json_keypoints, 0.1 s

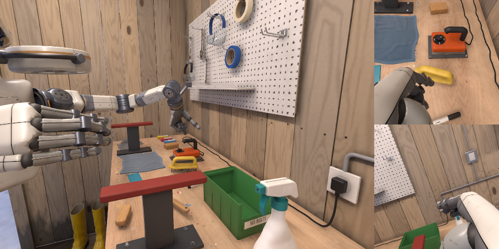R 450 -33 1266, -12 91 -41, 90 27 35, 96, tips 15 -12 123, 21 106 124, 4 106 125, -13 107 122, -28 104 102. L 388 564 1142, 55 28 -79, 79 -46 39, 72, tips 15 12 123, 15 -105 124, 6 -43 74, -10 -40 66, -22 -39 60. Camera 745 -219 1342, -42 88 -20, 90 43 -2
{"right": {"points": [464.4, -141.3, 1315.1, 398.3, -48.4, 1246.0, 502.2, -16.6, 1286.8], "thumb": [14.9, -12.0, 123.1], "index": [21.1, 105.6, 124.2], "middle": [3.9, 106.3, 125.3], "ring": [-12.6, 106.7, 121.6], "little": [-28.1, 104.3, 102.2]}, "left": {"points": [321.7, 531.0, 1236.4, 424.1, 542.9, 1159.7, 351.2, 585.3, 1123.8], "thumb": [15.1, 12.3, 123.0], "index": [15.4, -105.3, 123.8], "middle": [6.0, -43.4, 74.1], "ring": [-10.3, -40.2, 66.4], "little": [-21.7, -38.9, 59.5]}}

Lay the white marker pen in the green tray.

{"right": {"points": [464.5, -141.5, 1315.3, 398.4, -48.6, 1246.2, 502.3, -16.8, 1287.0]}, "left": {"points": [338.4, 527.1, 1194.0, 432.7, 539.4, 1107.5, 355.7, 580.1, 1078.2], "thumb": [15.0, 12.0, 123.1], "index": [15.8, -105.6, 124.2], "middle": [6.0, -43.4, 74.0], "ring": [-10.4, -40.3, 67.0], "little": [-21.5, -38.9, 59.3]}}
